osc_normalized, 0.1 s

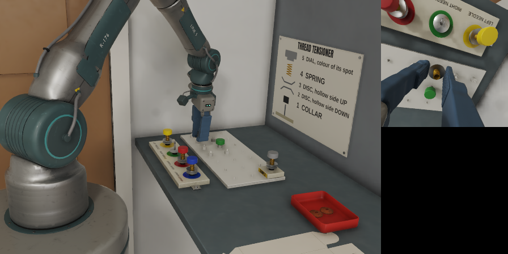R 613 -118 62, 10 8 -99, 75 64 13, 30. Base. Camera -550 -507 517, 89 32 -33, 34 -94 2

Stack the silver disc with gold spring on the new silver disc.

[-0.073, 0.063, 0.037, 0.000, 0.000, 0.000, 0.44, 0.000, 0.000, 0.000]
